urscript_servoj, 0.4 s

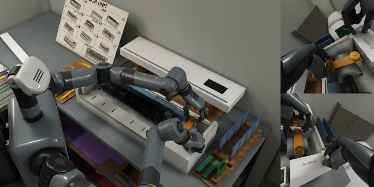R joints 64 71 -60 119 54 -73 83, 614 -164 146, 3 16 -99, 97 -23 -1, 4, tips 17 32 124, 25 61 125, 6 44 75, -13 40 67. L joints 72 31 -51 78 65 -67 12, 698 -18 146, 3 1 -100, -72 69 -1, 35, tips 17 -21 124, 26 -72 125, 6 -73 124, -13 -40 67. Torso joints 555. Base. Camera 173 -793 1165, 24 68 -69, 94 -33 0
servoj([1.1114, 1.2314, -1.0472, 2.0736, 0.9486, -1.2700, 1.4536]) # right
rq_move(244) # right
set_thumb([0.017, 0.032, 0.124]) # right
set_index([0.025, 0.061, 0.125]) # right
set_middle([0.006, 0.044, 0.075]) # right
set_ring([-0.013, 0.040, 0.067]) # right
servoj([1.2548, 0.5354, -0.8931, 1.3546, 1.1275, -1.1709, 0.2031]) # left
rq_move(162) # left
set_thumb([0.017, -0.021, 0.124]) # left
set_index([0.026, -0.072, 0.125]) # left
set_middle([0.006, -0.073, 0.124]) # left
set_ring([-0.013, -0.040, 0.067]) # left
set_torso([0.555])
set_base([0.000, 0.000, 0.0000])

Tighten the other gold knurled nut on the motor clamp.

servoj([1.1045, 1.2230, -1.0572, 2.0689, 0.9343, -1.2644, 1.4601]) # right
rq_move(243) # right
set_thumb([0.018, 0.032, 0.123]) # right
set_index([0.025, 0.062, 0.125]) # right
servoj([1.2545, 0.4950, -0.9693, 1.4057, 0.8140, -1.3025, 0.7981]) # left
set_middle([0.006, -0.074, 0.125]) # left
set_ring([-0.013, -0.040, 0.066]) # left
